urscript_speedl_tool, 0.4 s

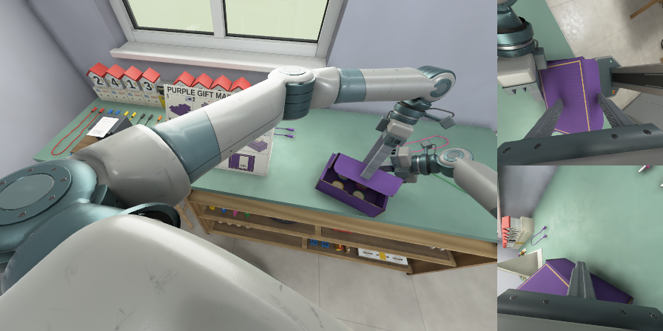R 435 617 425, -63 67 40, 56 74 -36, 0. L 378 499 345, -19 94 -29, -50 -35 -79, 85. Base. Head 31 54. Camera 1451, 0 82 58, 100 0 0

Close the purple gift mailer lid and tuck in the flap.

speedl(in_tool([0.000, 0.000, 0.000, 0.00, 0.00, 0.00]), a=5) # right
rq_move(255) # right
speedl(in_tool([0.002, 0.003, 0.047, 0.64, -0.01, 0.00]), a=5) # left
rq_move(122) # left
set_base([0.000, 0.000, 0.000])
set_head([0.00, 0.00])
